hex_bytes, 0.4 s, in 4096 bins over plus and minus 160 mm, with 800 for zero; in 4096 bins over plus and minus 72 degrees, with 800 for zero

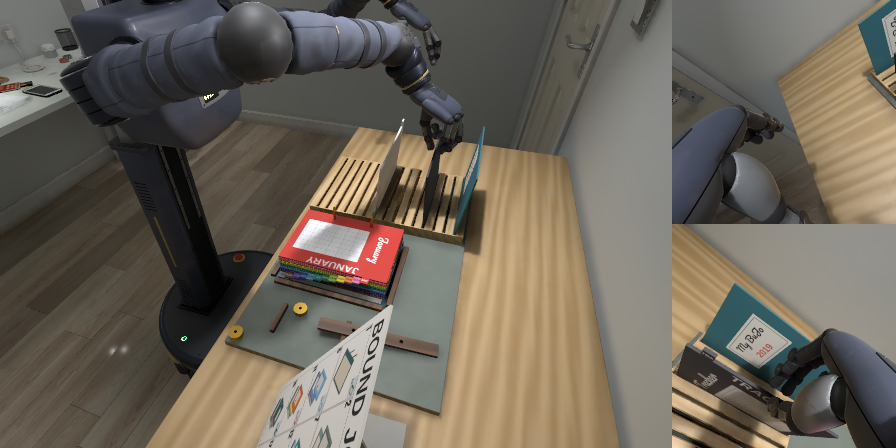R 205 404 716, 0 100 0, 94 0 -34, 7, tips 15 36 124, 24 58 126, 6 58 125, -10 40 66, -21 39 60. L 190 329 1038, 0 100 0, -96 0 29, 96, tips 15 12 123, 21 -106 124, 4 -106 125, -12 -107 122, -28 -104 102. Base. Camera 578, -1 65 76, 100 2 0

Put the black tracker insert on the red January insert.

7FE815888800800800ED6800800800800800800800800800800800800800800800800800800800800800000800800800800800800800800800800800800800800800800800800
